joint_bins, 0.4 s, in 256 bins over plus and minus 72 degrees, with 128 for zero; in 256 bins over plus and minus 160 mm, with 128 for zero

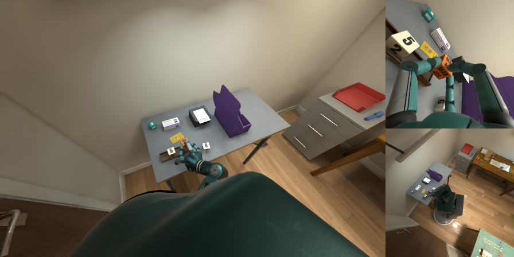R joints 78 -8 120 65 -106 2, 355 -261 909, 91 -35 -21, -22 -85 49, 26, tips 0 -29 152, 5 3 144, -26 15 152. Torso joints 632. Base. Head -44 54. Camera 83 -51 1518, 42 -41 -81, -69 -72 0

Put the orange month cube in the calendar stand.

130 124 119 129 138 115 20 128 128 128 128 128 128 128 128 128 128 128 128 128 128 128
